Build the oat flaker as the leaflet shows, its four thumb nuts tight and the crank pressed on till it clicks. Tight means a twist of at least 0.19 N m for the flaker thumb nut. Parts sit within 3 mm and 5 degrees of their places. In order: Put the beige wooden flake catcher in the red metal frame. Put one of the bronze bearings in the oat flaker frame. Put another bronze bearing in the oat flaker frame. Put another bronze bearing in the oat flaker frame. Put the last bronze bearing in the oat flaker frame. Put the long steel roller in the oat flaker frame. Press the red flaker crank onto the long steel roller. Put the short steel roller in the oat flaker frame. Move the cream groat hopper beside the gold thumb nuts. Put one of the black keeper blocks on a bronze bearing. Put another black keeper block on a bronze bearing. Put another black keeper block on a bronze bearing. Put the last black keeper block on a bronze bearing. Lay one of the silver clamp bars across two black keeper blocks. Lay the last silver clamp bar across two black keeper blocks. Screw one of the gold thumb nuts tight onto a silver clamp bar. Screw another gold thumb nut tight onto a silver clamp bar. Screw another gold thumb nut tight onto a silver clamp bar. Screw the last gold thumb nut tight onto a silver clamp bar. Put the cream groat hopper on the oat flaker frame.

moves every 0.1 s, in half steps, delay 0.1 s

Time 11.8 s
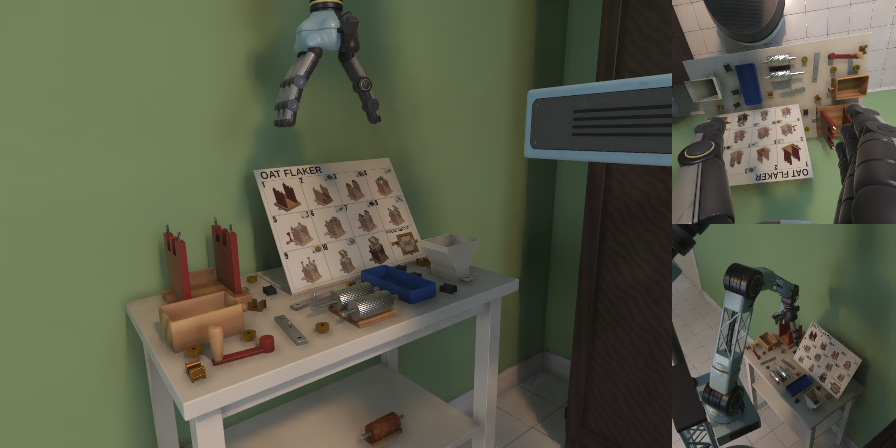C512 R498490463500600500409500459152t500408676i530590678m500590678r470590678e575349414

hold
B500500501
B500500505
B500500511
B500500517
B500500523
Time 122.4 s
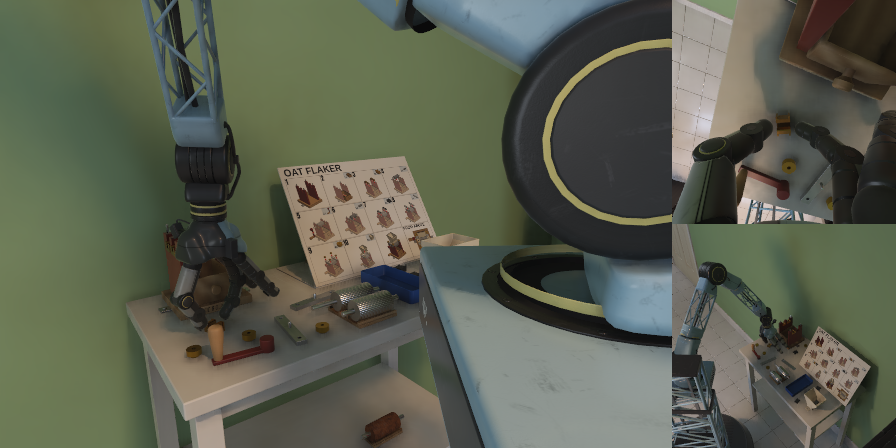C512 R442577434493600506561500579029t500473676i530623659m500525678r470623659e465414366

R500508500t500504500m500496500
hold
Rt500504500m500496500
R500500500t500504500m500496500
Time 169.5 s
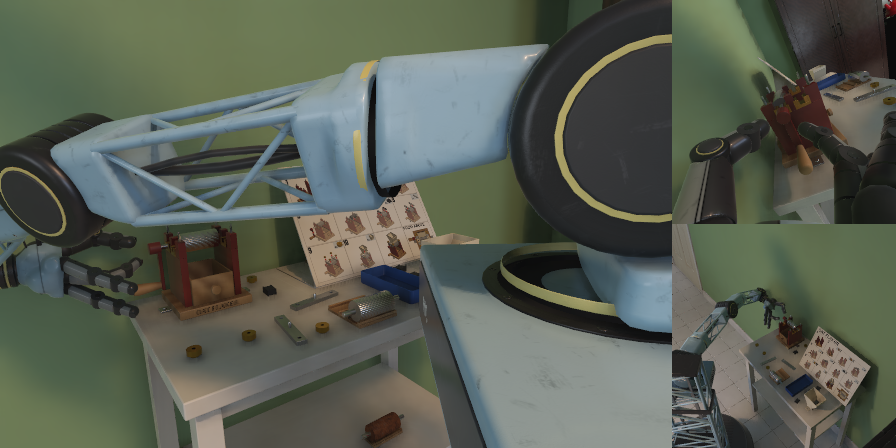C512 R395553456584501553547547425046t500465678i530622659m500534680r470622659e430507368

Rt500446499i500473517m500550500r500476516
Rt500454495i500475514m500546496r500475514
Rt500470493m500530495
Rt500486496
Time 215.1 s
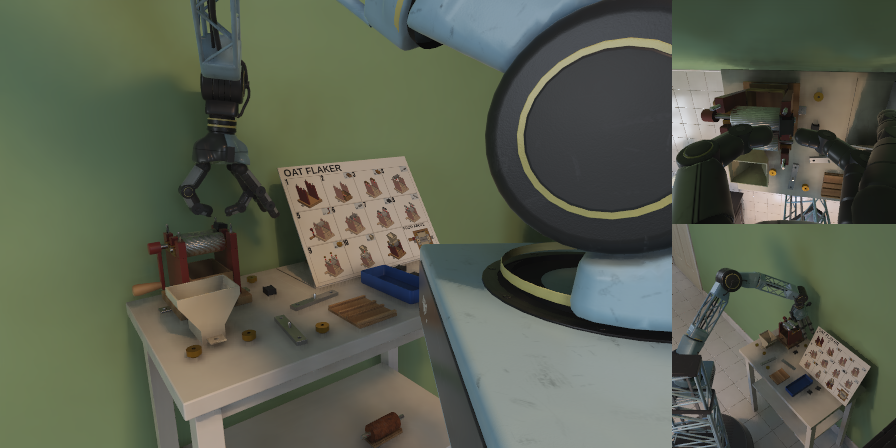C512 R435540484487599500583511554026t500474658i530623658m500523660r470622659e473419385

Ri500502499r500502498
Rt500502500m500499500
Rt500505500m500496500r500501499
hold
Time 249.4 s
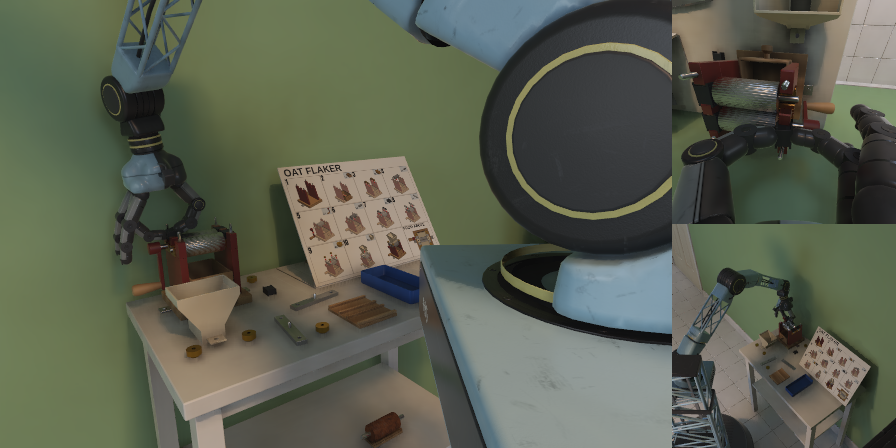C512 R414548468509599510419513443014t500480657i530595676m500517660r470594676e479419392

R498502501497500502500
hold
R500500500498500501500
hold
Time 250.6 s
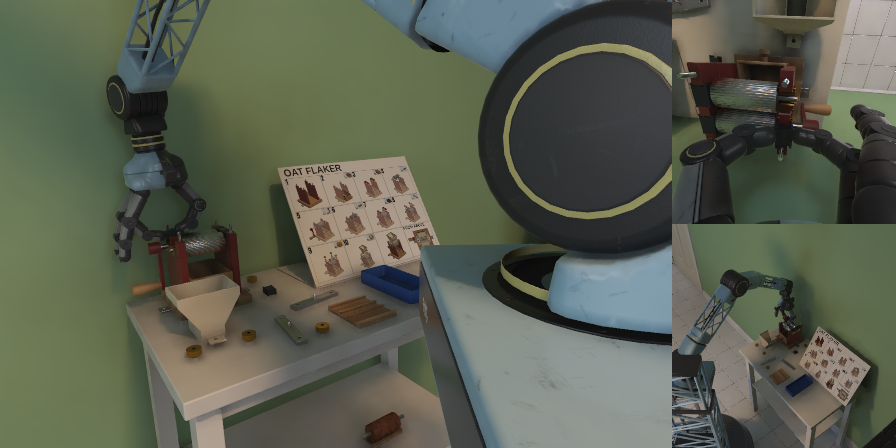C512 R414548469508599508419511443018t500478657i530595676m500520660r470594676e480420393

R500486500t500495500m500504499
R502474499t500495500m500505499
R502468499t500498500i500511494m500502500r500511495
R500474500t500500501i500518490r500514492
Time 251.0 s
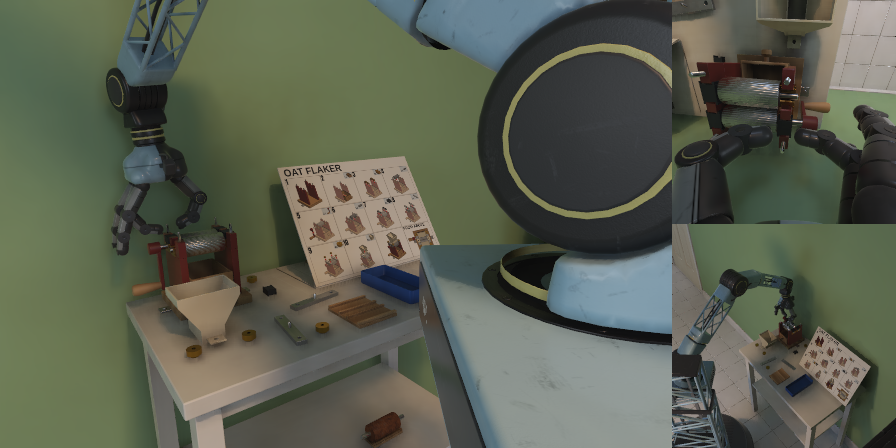C512 R414542468508599508419511443027t500473657i530603672m500524659r470602672e481418392

R500482500i500519488r500519488
Ri500514490r500517488
R500496500i500509492r500513491
Ri500506495r500508494
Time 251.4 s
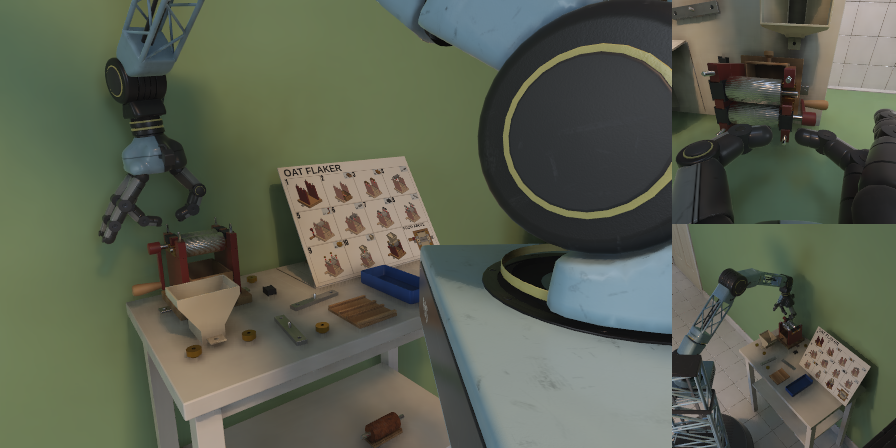C512 R414540468508599508419511443026t500474658i530621660m500524659r470622659e482417391

Ri500504497
hold
Ri500501499r500501499
R503496501500502500500t500498500m500502501
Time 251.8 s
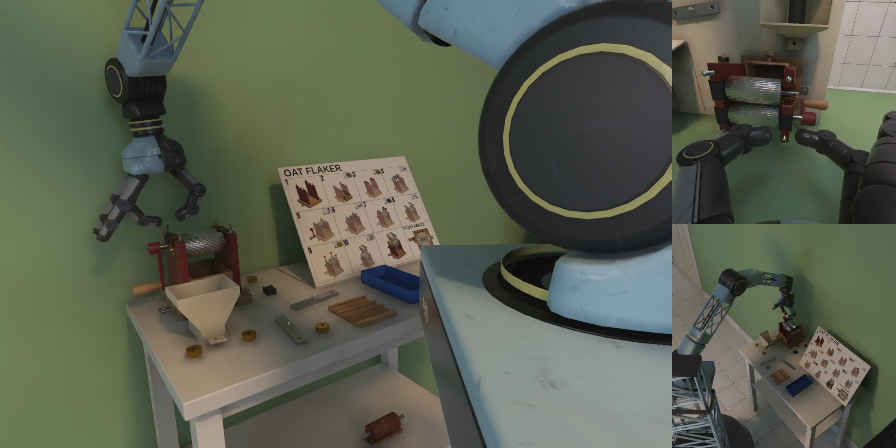C512 R414540468508599508419511443026t500474658i530624658m500524660r470624657e481417391

R519484500500506500500
R540470501502512499500i500503497
R568460504503524501500m500501500
R589458505503534501500
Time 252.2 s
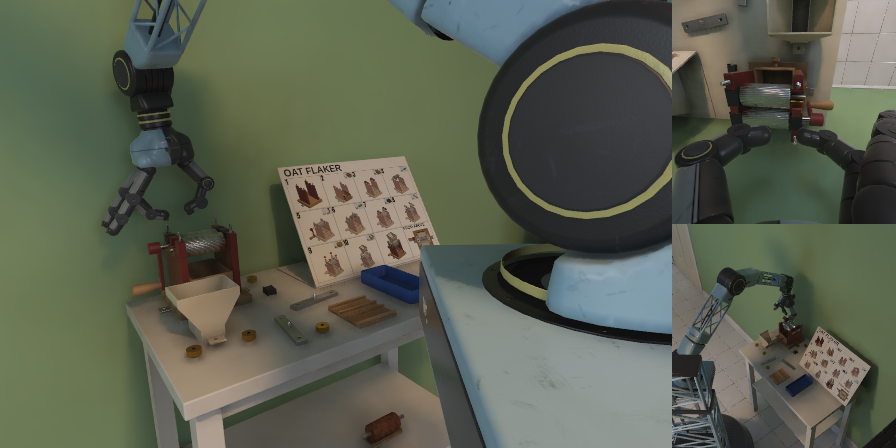C512 R425534469509599509412512455030t500472658i530622659m500525660r470625657e486411388

R607464508502544499500
R617472509502550499500
R622486508503554498500
R622496508503558498500
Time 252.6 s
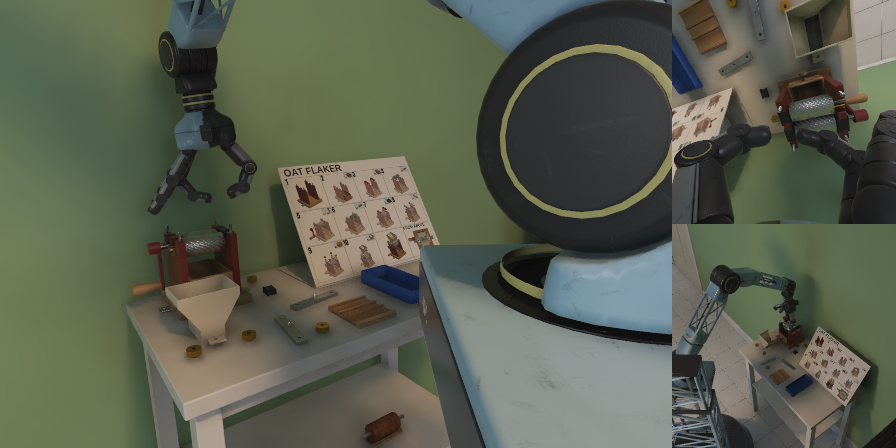C512 R447529471511599508402512487030t500472658i530622659m500526660r470625657e496401383

R617512509502558496500
R616530510502554496500
R610550508502548496500
R600566507502542496500
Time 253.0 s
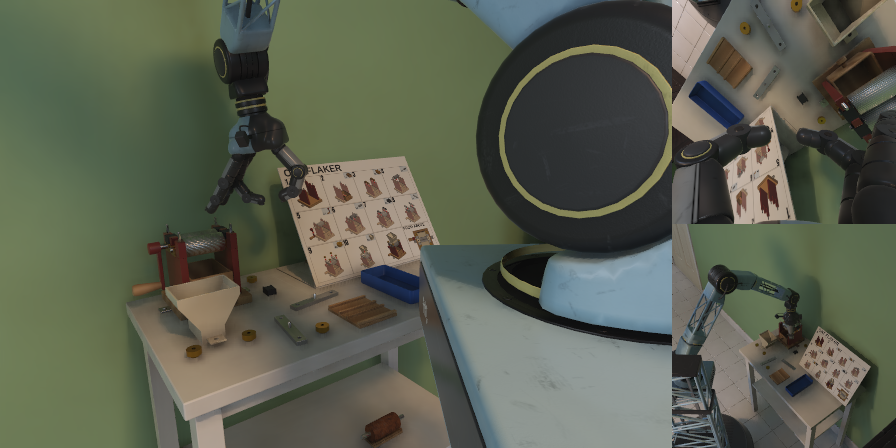C512 R476537472515599504406513532030t500472658i530622659m500526660r470625657e501399383

R583586506502530496500
R566600505501516497500
R547604504
R529602501502502499500
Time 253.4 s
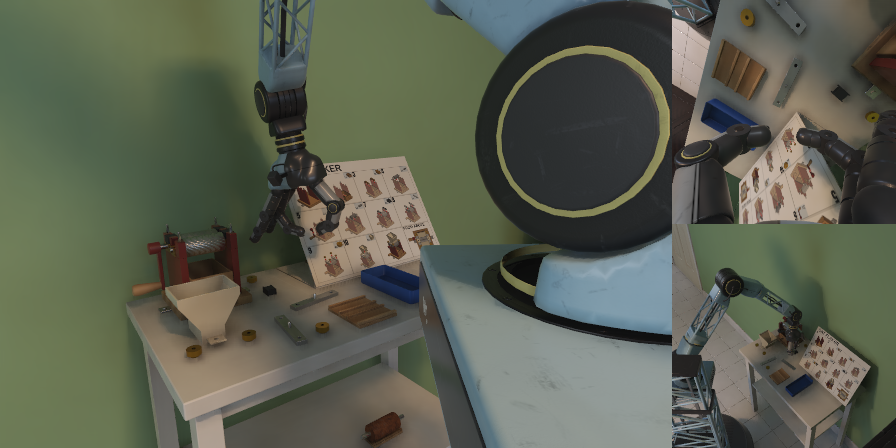C512 R489559473517598502411515542030t500472658i530622659m500526660r470625657e499406392

R513584499
R504558500
R502532499
R502514499
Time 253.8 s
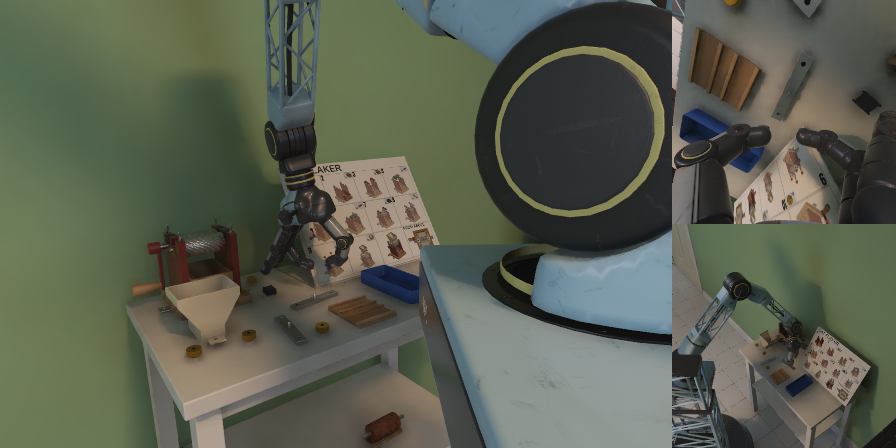C512 R490570473518598503411515543030t500472658i530622659m500526660r470625657e496413398

hold
R500500500
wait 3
R500504500
R500508500
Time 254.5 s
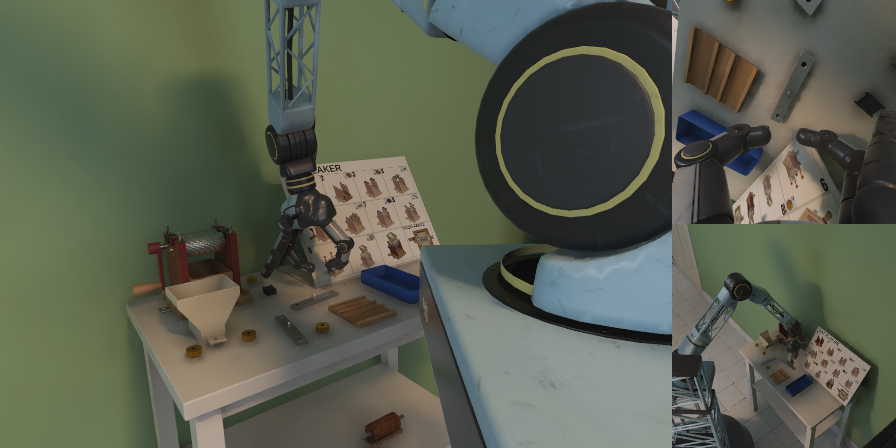C512 R490570473518598503411515543030t500472658i530622659m500526660r470625657e495414399

R502510499
R502510499
R501510497
R499510498
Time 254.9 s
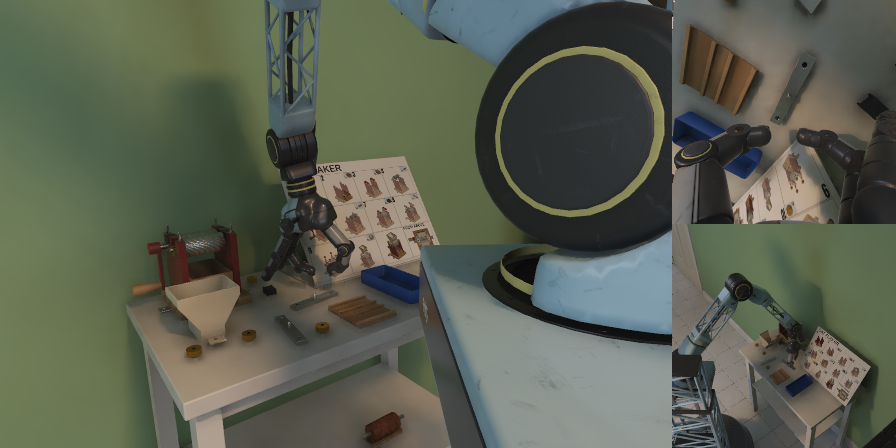C512 R490573473518598503411515543030t500472658i530622659m500526660r470625657e495415400

R502510499
R502512499
R500512500
R500512500
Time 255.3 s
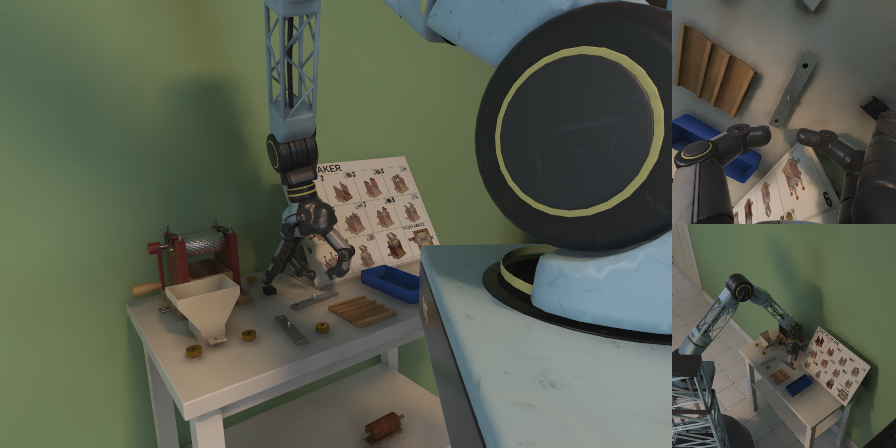C512 R490575473518598503411515543030t500472658i530622659m500526660r470625657e494417401

R500510500
R500510500i500502498
R500510500i500502498
R500498500i500502498
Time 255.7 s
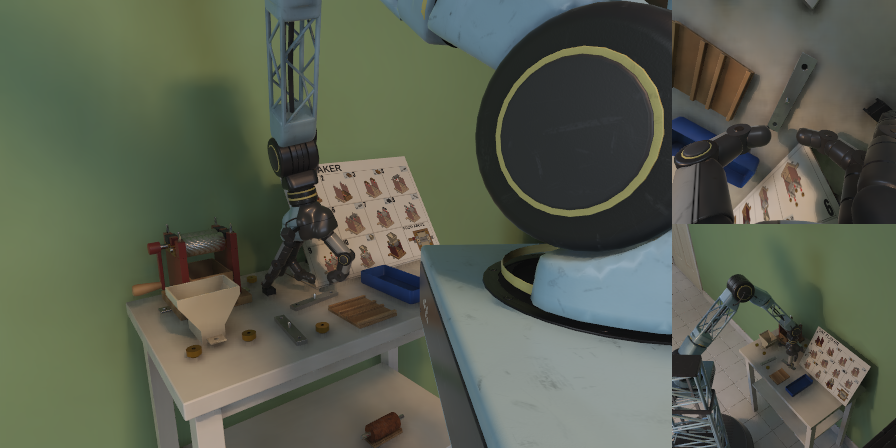C512 R490577473516599503410513543030t500472658i530624657m500526660r470625657e495417402

R502496499499500498500i500502498
Ri500505495
Ri500502498
Ri500502498
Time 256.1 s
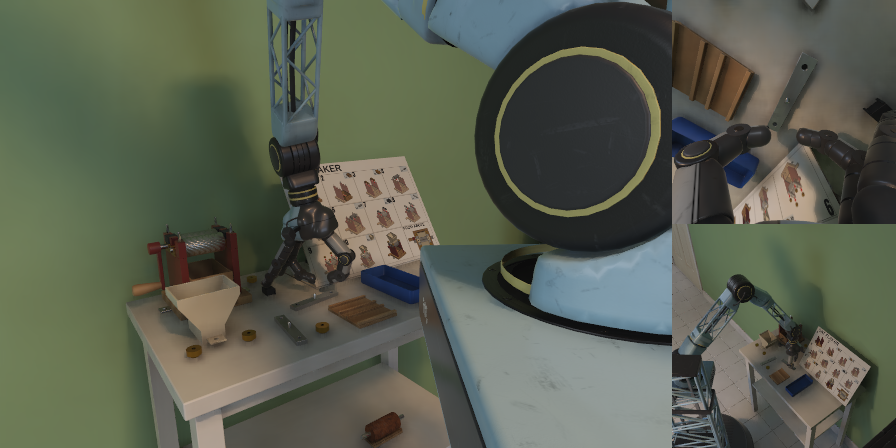C512 R490577473516599503410513542030t500472658i530625657m500526660r470625657e495417402

Ri500499501
R503500498i500499501
R513500490499500498500i500499501
R522502482
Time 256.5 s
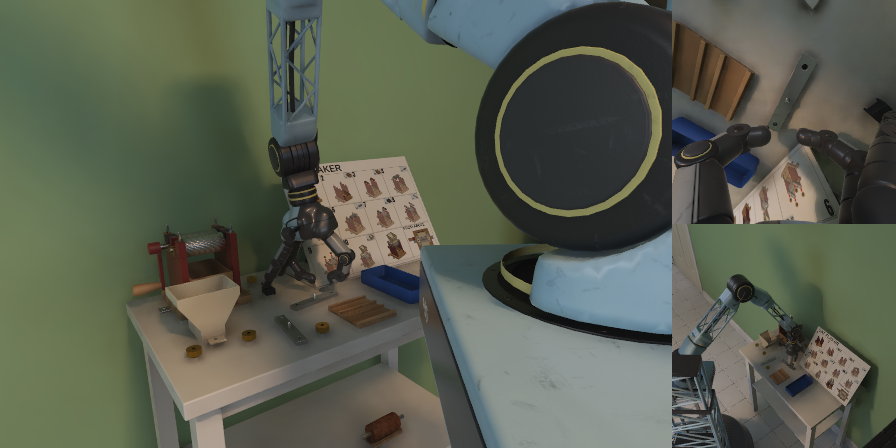C512 R491577472517599503411514542030t500472658i530624657m500526660r470625657e495416401

R524502481
R524500481i500498501
R524500481i500498500
R524500481i500500499
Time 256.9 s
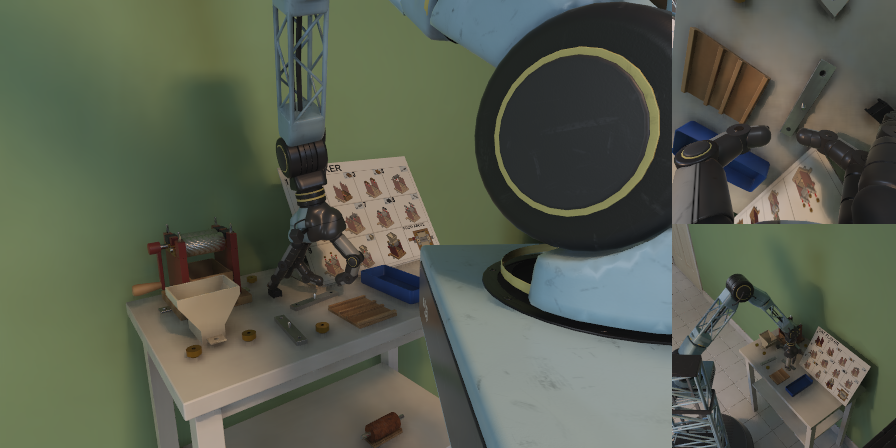C512 R497577468517599503411514542030t500472658i530624657m500526660r470625657e498414400

R524502481i500500499
R523502479i500504497
R523500479i500504497
R520500483i500503498
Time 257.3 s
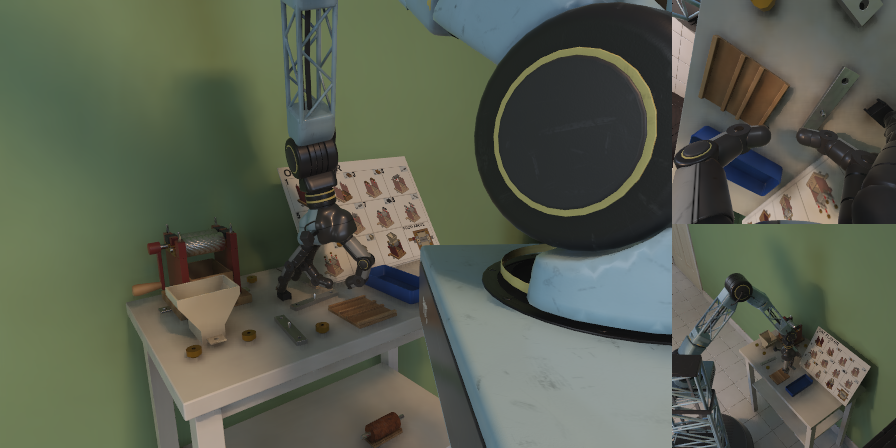C512 R501577464517599503411514542030t500472658i530627655m500526660r470625657e500412399

R511500491i500497503
hold
hold
Ri500498502
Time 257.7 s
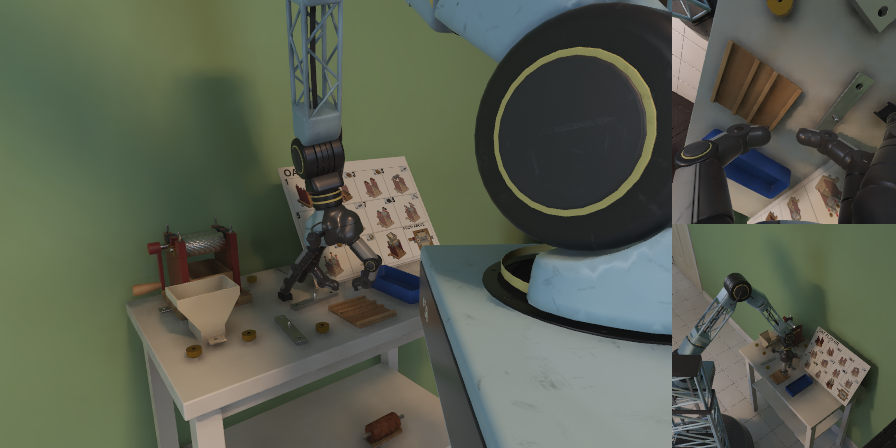C512 R503577462517599503411514542030t500472658i530626655m500526660r470625657e500411399

R500498500i500498502
R500490500
R500480500i500498502
R500468500
R500462500
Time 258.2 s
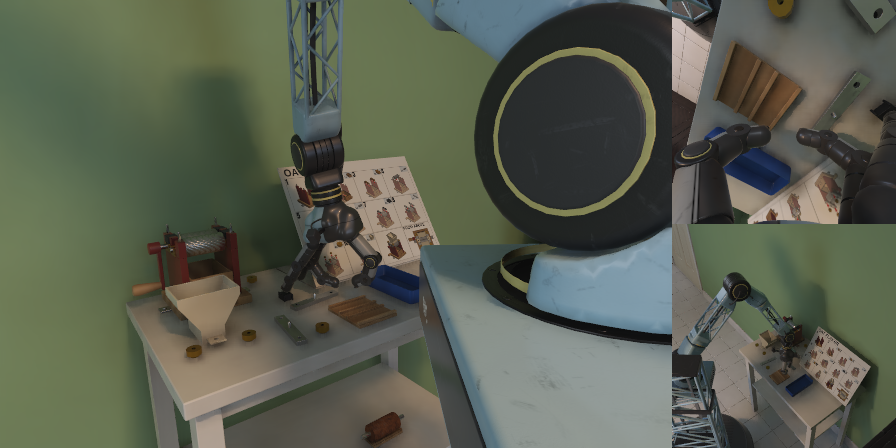C512 R503574462517598503411514542030t500472658i530624657m500526660r470625657e501409396

R500474500i500500499
Ri500501499
Ri500501499
hold
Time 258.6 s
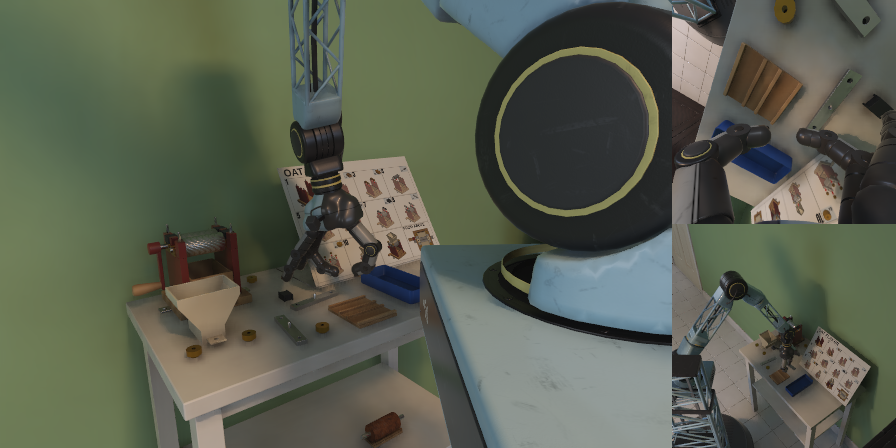C512 R503570463517598503411514542030t500472658i530624657m500526660r470625657e502407395

R497496499500496500500
R489480502499484503500
R480466505499470505500
R466474509499456505500
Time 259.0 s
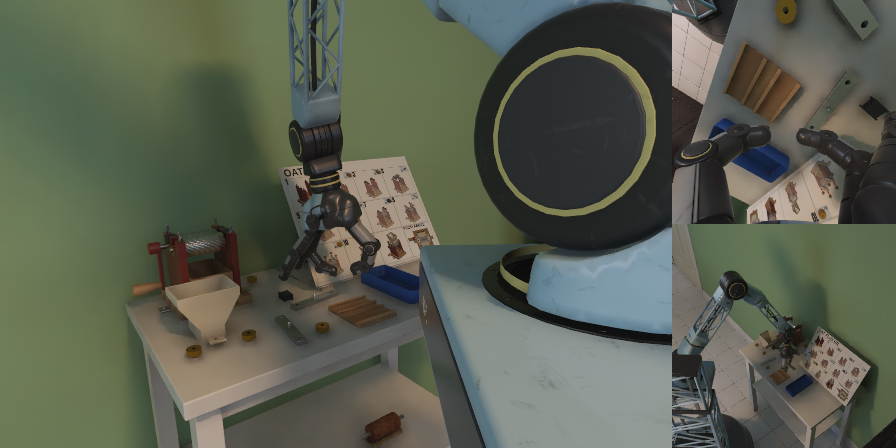C512 R501566463515599504406513531030t500472658i530625657m500526660r470625657e505404393

R452492513497444507500
R448506515495440508500
R453512515494440509500
R453518515494440509500
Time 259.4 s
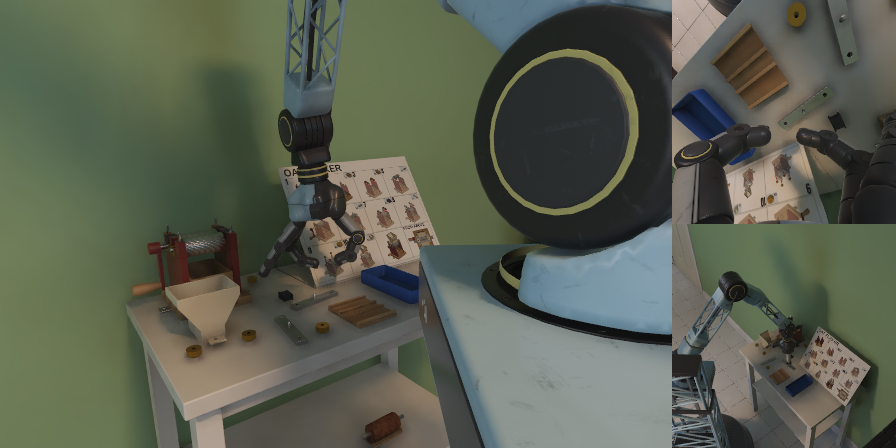C512 R490566466508600505401508487030t500472658i530625657m500526660r470625657e511405397

R453522515494440509500
R453524515492440507500
R453526515494444506500
R457528510493456504500
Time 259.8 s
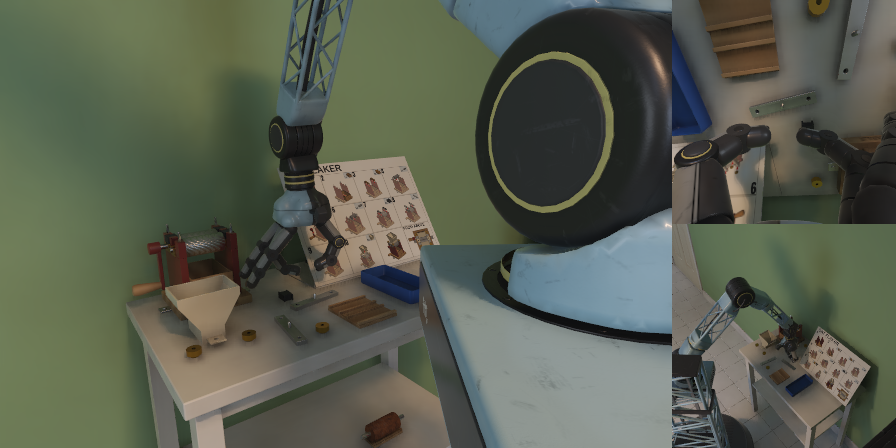C512 R481570469502600502414503449030t500472658i530625657m500526660r470625657e516411406

R466526506495468503500
R481516504499482503500
R494508501501494502500
hold
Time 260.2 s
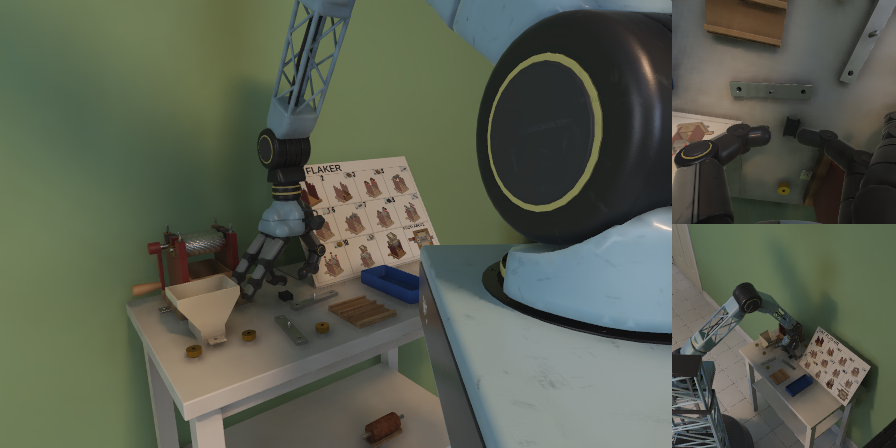C512 R475575470501600500427500432030t500472658i530625657m500526660r470625657e516416411

R497500499498500501500
hold
R500500500500500500500
hold
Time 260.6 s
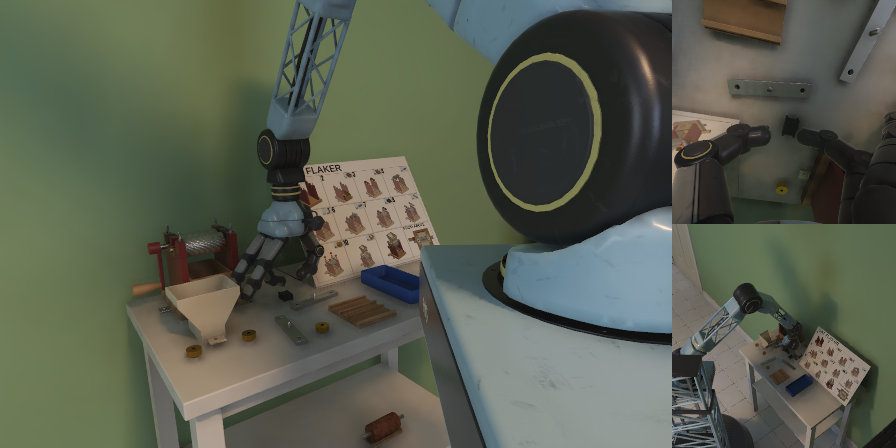C512 R474575470500600500427500432030t500472658i530625657m500526660r470625657e516416411

hold
R500502500
R489514502500498500500
R480528505501494502500
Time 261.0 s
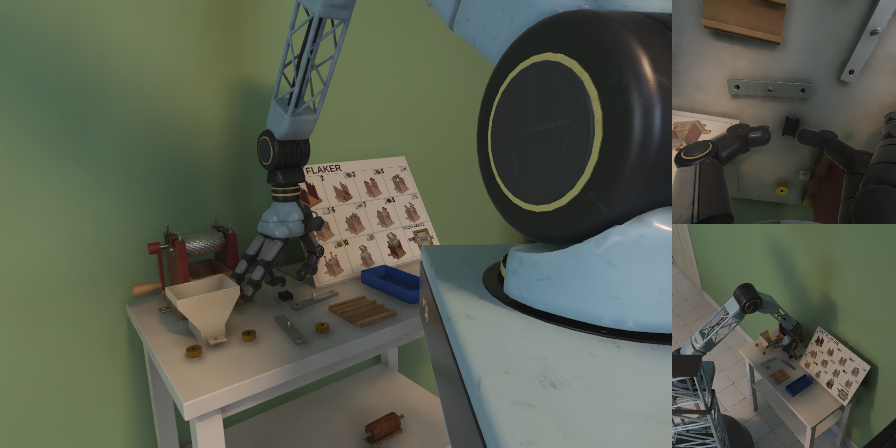C512 R473576470500600500427500431030t500472658i530625657m500526660r470625657e516417412

R482534501
R492528498
R497520495502500499500
R498514497t500502500m500498500
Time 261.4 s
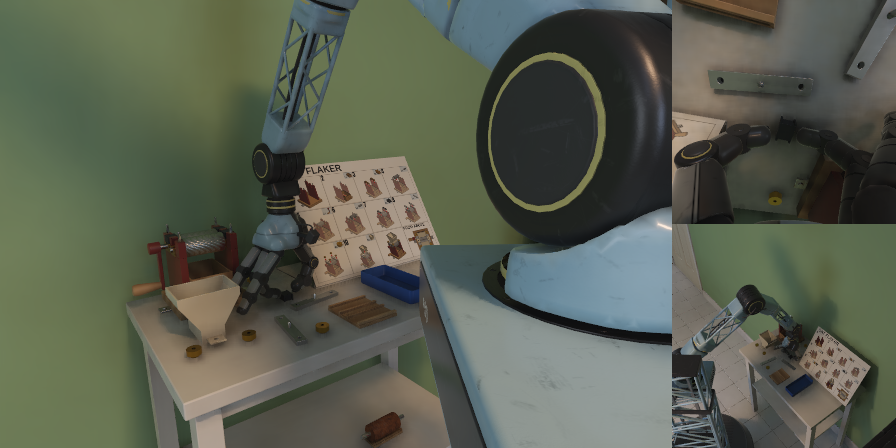C512 R471583470500600500429500430030t500472658i530625657m500526660r470625657e513421414

R498508497t500505500m500495500
R499504498m500495500
Rt500504500m500495500
Rt500503500m500495500
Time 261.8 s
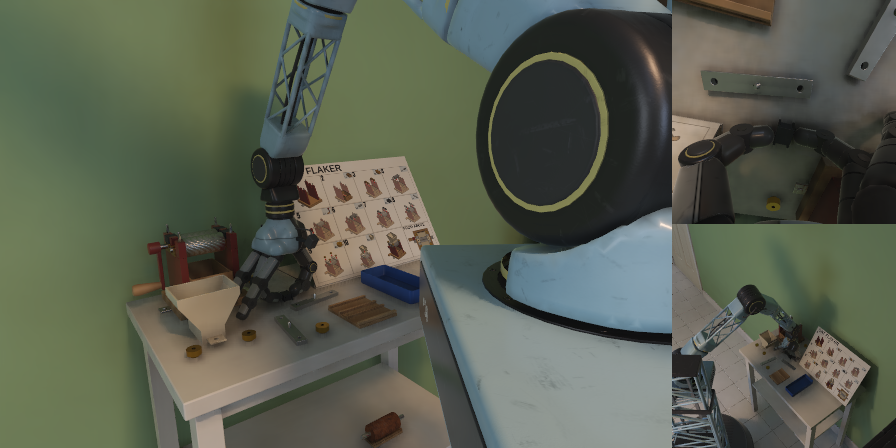C512 R470584470500600500429500430021t500476658i530625657m500521660r470625657e512422415

Rt500503500m500495500
Rt500499499m500499499
Rt500501498i500497503m500496497r500497503
Rt500503498i500493506m500493496r500493506
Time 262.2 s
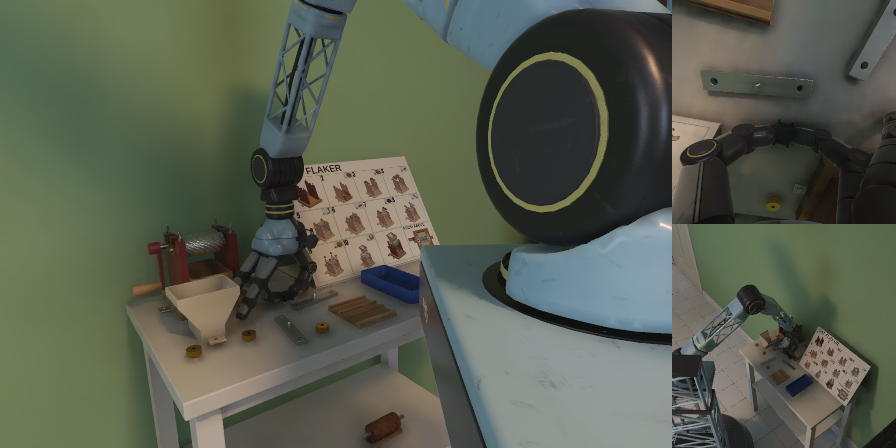C512 R470584470500600500429500430019t500476658i530624657m500519660r470624657e512422415

Rt500504498i500493506m500492496r500493506
Rt500505498i500492506m500492497r500492506
Ri500492506r500492506
Rt500505498i500492506r500492506
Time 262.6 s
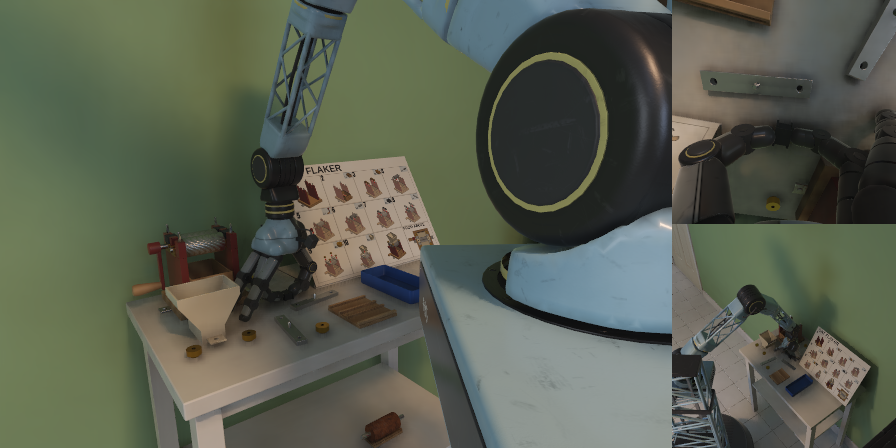C512 R470584470500600500429500430017t500477657i530616664m500517659r470616664e512422415

Rt500505498i500492506m500492497r500492506
Ri500492505r500492505
R501500502t500507497i500492505m500490495r500492505
R505486504t500511495i500492505m500483491r500492505
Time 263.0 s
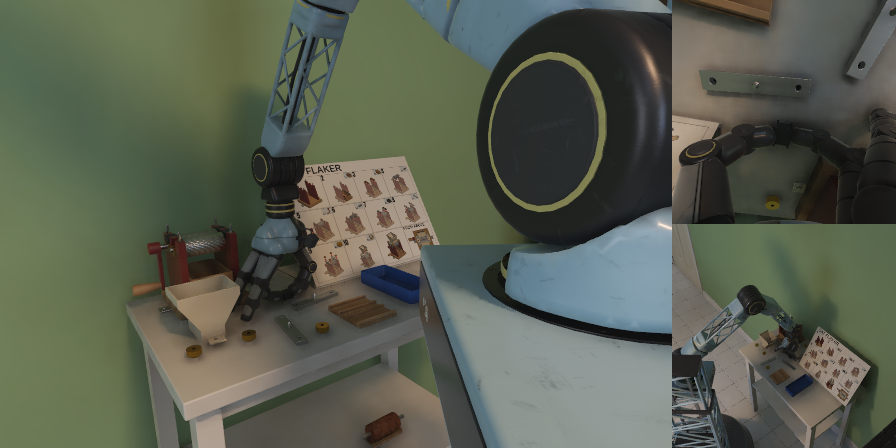C512 R470583470499600499429499430016t500478657i530611667m500517660r470611668e513422415

R507468508t500514494i500492505m500479488r500492505
R507442508503500498500i500492505r500492505
R505418504505500497500t500514493i500492505m500478487r500492505
R497400488508500498500i500492504r500493504
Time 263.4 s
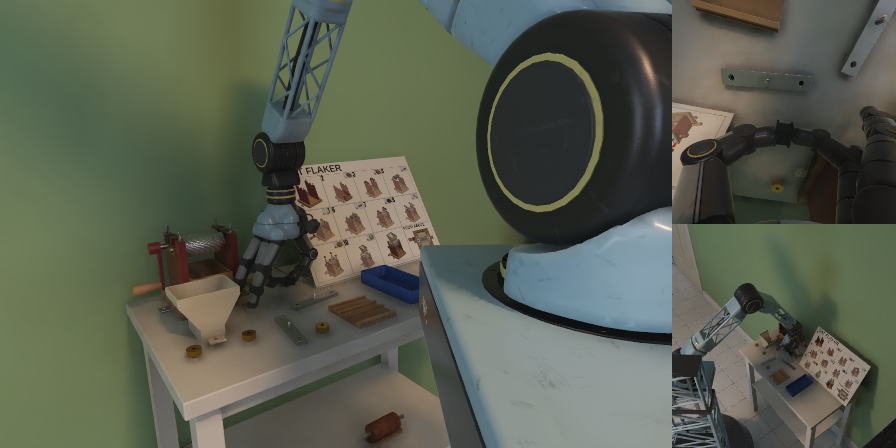C512 R472569471500600503429502430015t500479657i530601674m500517660r470601674e516414409

R482392471510500497500
R462394457511500496500
R445404451511498496500i500497501
R427416453514498496500
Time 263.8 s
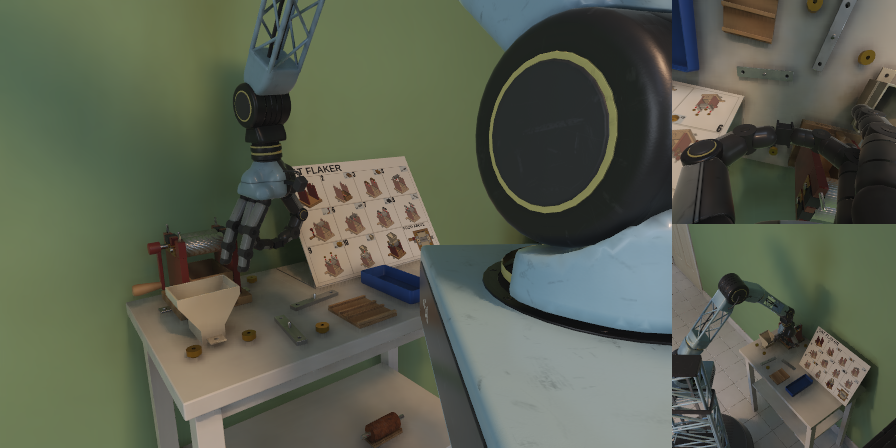C512 R464549463502599510429509430015t500479657i530596676m500517660r470598675e514399391

R415424460514500496500
R403434470513500494500
R394446480513498494500
R387466491514498496500
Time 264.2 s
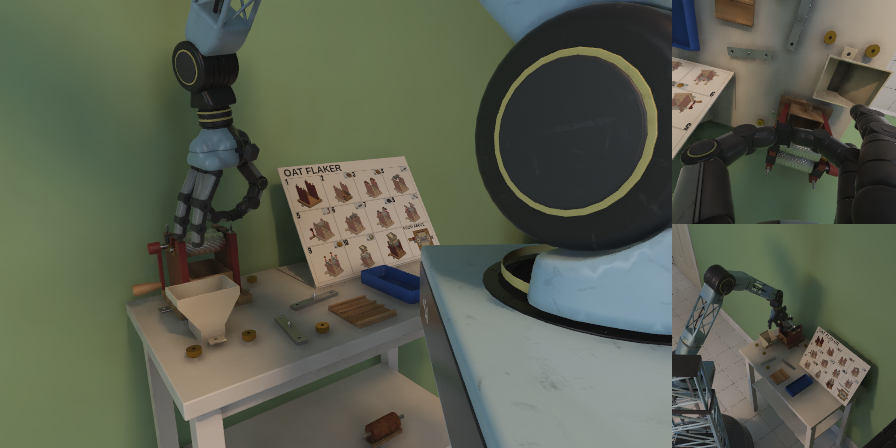C512 R441533457505597522430520431015t500479657i530595676m500517660r470598675e504395378

R383484500514500496500
R396518509512500497500
R417546513511498498500
R451556511
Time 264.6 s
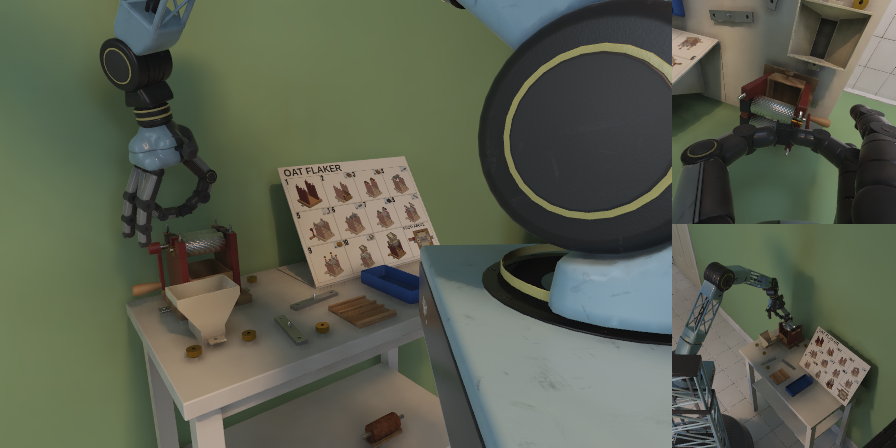C512 R421537459507595529431526432015t500479657i530595676m500517660r470598675e488403378

R480548505504500500500
R498530501
R500514500
hold
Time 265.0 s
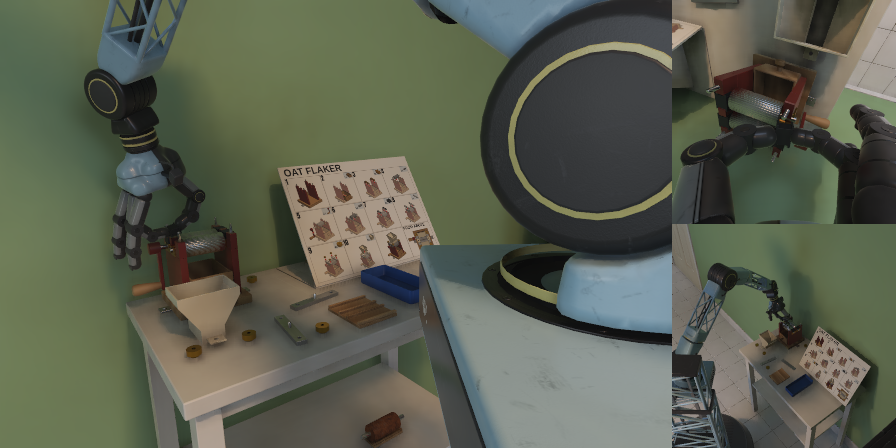C512 R418544459508595531431528433015t500479657i530595676m500517660r470598675e483407380

R503502501
hold
hold
R500500500
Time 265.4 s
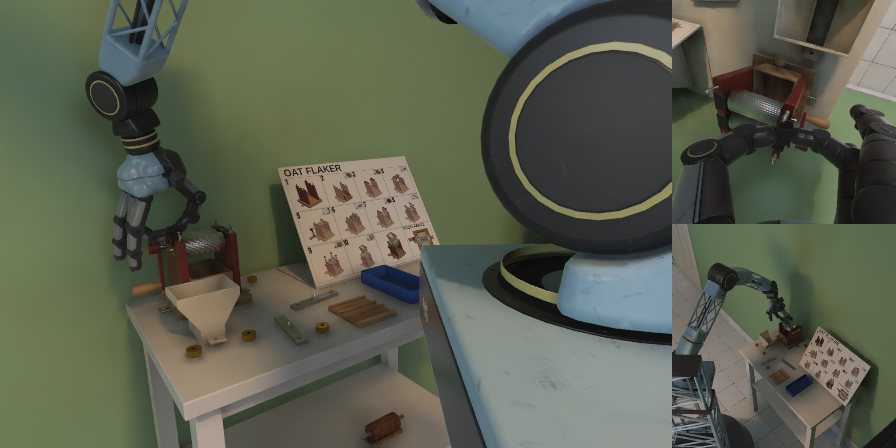C512 R419544460508595531431528433015t500479657i530595676m500517660r470598675e483407380

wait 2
R498502501499502503500
R497506502499508505500
R498508504499510505500
R498510504
R498508501
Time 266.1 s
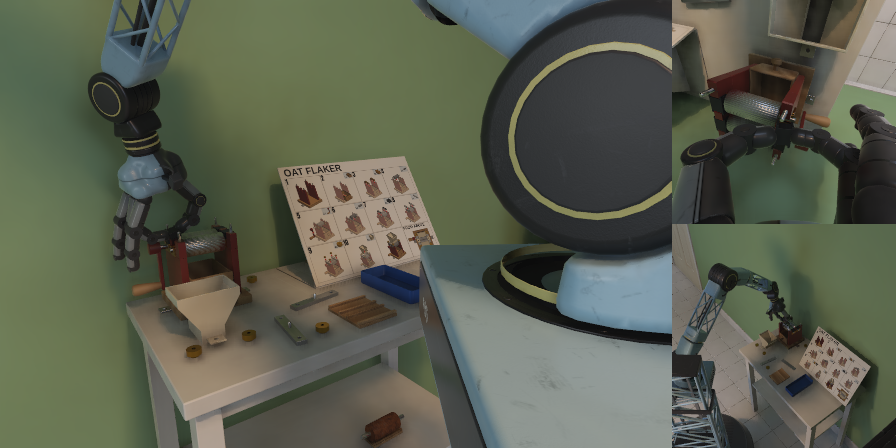C512 R418546460506595530427525436015t500479657i530595676m500517660r470598675e483408381

R502506499
R503502498
R506500499
R506500499497500499500
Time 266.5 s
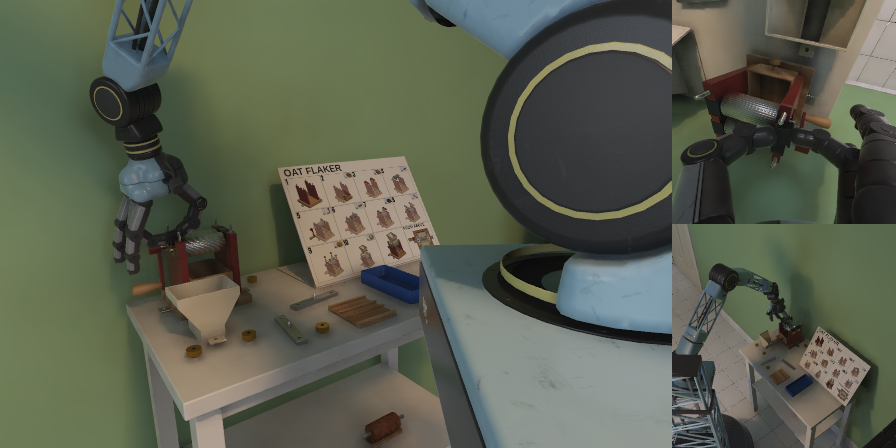C512 R418547460506595530427525436015t500479657i530595676m500517660r470598675e483408381

R506502499490502499500
R504504502483504499500
R502504503479504496500
R502502503479504496500
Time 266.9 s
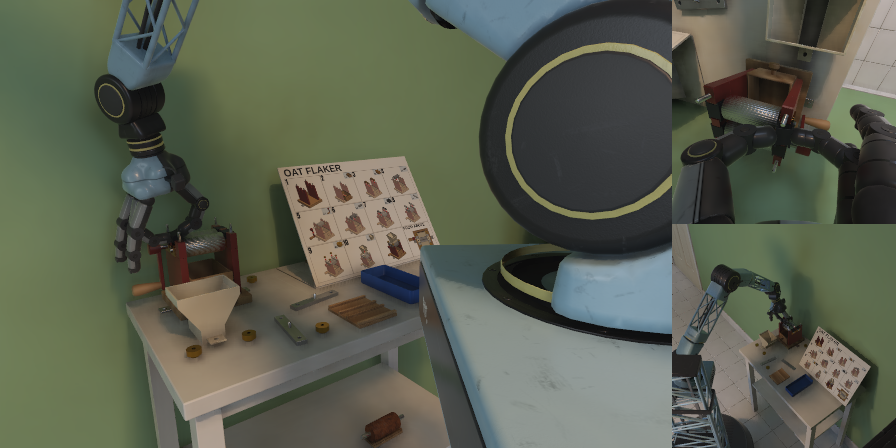C512 R419547460508598520426519436015t500479657i530595676m500517660r470598675e485411387

R502502503481504495500
R499502503484502496500
R499502503490500499500
R498502501495500503500
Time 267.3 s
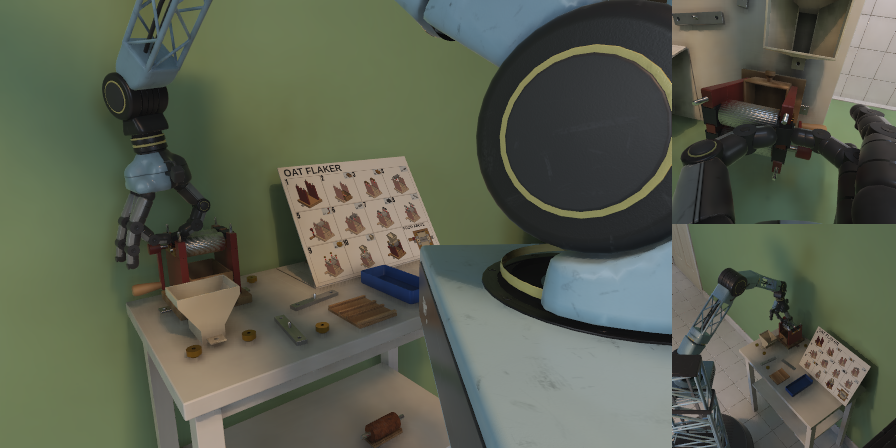C512 R419548460511599509425514435015t500479657i530595676m500517660r470598675e486415393

R500500500
hold
hold
Rt500509496m500483491r500499500
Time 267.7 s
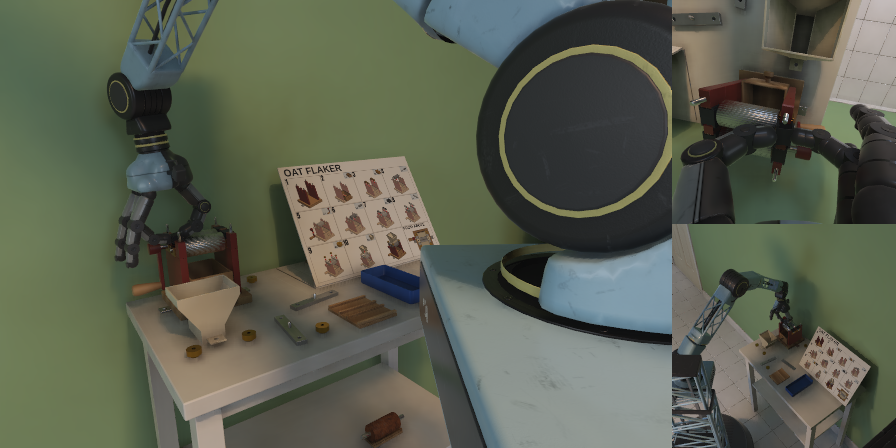C512 R419548460509599507425512435015t500479657i530595676m500517660r470598675e487415393

R500498500t500503499m500495498
Rt500499500m500500501r500501500
Rm500501500r500501500
Rt500499499
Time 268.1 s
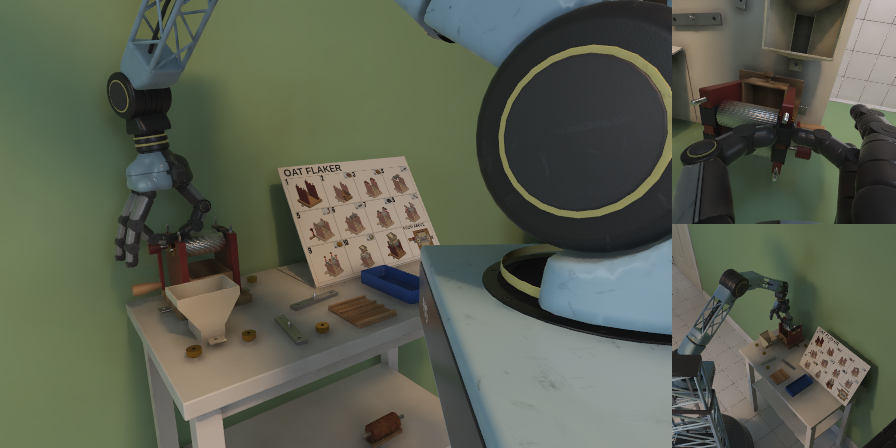C512 R419547460509599507425512435018t500478658i530595676m500519661r470598675e487415393

Rt500499500m500500499
R500492500t500496500m500502499
R500484500t500495500m500504499
R500474500
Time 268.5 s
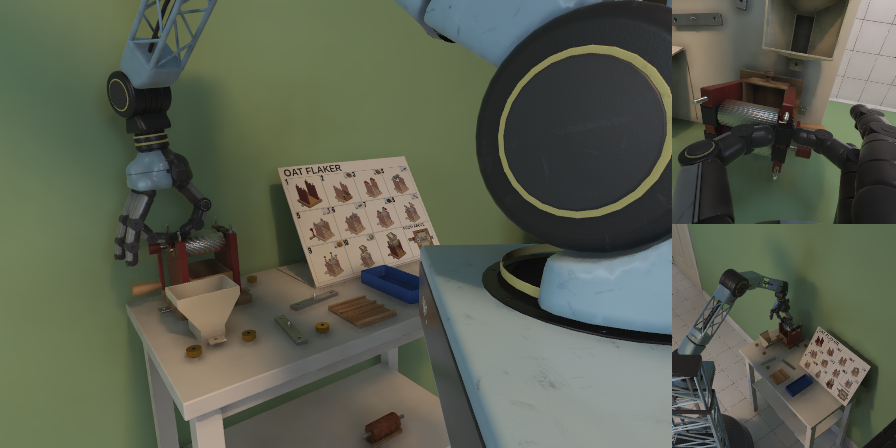C512 R419545460509599507425512435024t500474657i530595676m500522660r470598675e487414393

R500470500t500499500i500512494r500511494
R500474500i500520489r500518488
R500484500i500520488r500519487
R500492500i500517488r500516488
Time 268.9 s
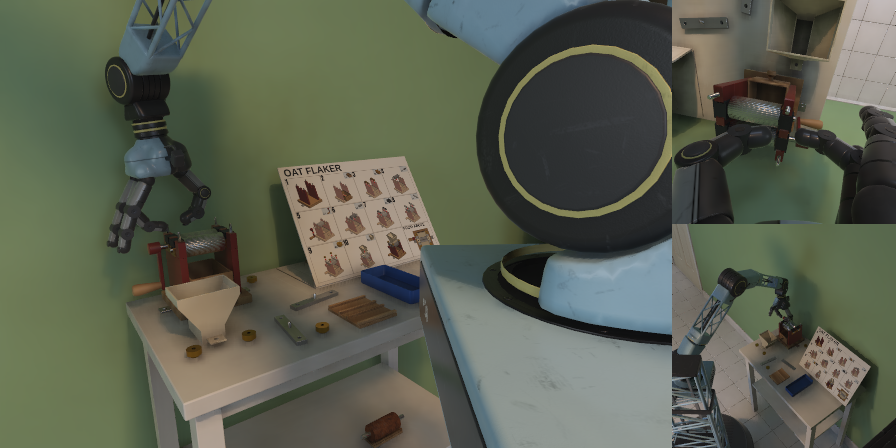C512 R419540460509599507425512435026t500474657i530614666m500523660r470615664e489412392

R500496500i500512491r500511492
Ri500508493
Ri500504496r500502498
Rt500500501i500501499r500502498
